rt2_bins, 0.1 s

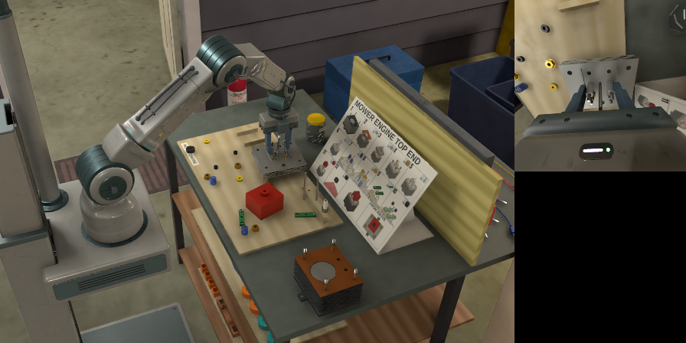R 610 227 807, 0 1 -100, 100 -6 0, 51. Base. Camera -26 -1170 1926, 29 73 -62, 93 -38 0

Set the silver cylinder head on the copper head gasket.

0 127 119 146 128 128 117 161 128 128 128
